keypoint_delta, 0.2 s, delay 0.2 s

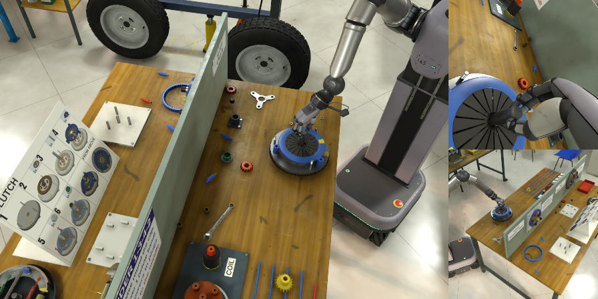R 273 1110 974, 0 100 0, -91 0 -42, 13, tips 12 24 104, 21 51 106, 5 49 105, -8 33 53. Base. Camera 1244, 0 78 63, 100 0 0

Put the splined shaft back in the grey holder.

R501495500487499494512499506t502514496i497490496m499494497r500500495 B500500500
